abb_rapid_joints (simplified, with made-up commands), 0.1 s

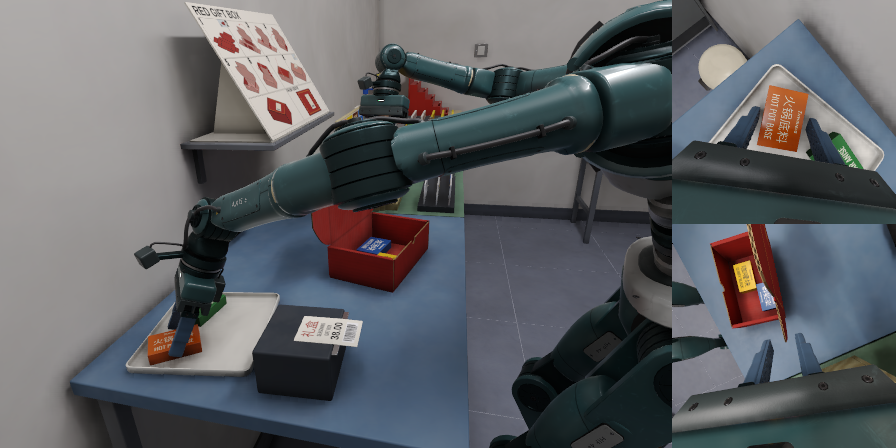R joints 78 26 -63 71 89 -95 -52, 560 -112 225, -3 34 -94, 100 8 -1, 32. L joints 78 41 -105 48 71 -57 76, 620 476 30, 25 36 -90, 82 -58 0, 65. Torso joints 417. Base. Camera 67 802 453, 53 -76 -38, -83 -55 -4
T_ROB_R: MoveAbsJ [78.0,26.5,-62.9,71.1,88.7,-94.9,-51.9], v10, fine, tool0;
T_ROB_R: g_MoveTo 31.8;
T_ROB_L: MoveAbsJ [77.7,40.5,-105.4,48.4,70.9,-56.7,75.7], v10, fine, tool0;
T_ROB_L: g_MoveTo 65.1;
Set_torso [417.0];
Set_base [0.0,0.0,0.0];

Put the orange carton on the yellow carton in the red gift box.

T_ROB_L: MoveAbsJ [77.1,40.2,-105.3,47.8,70.8,-56.2,75.7], v40, fine, tool0;
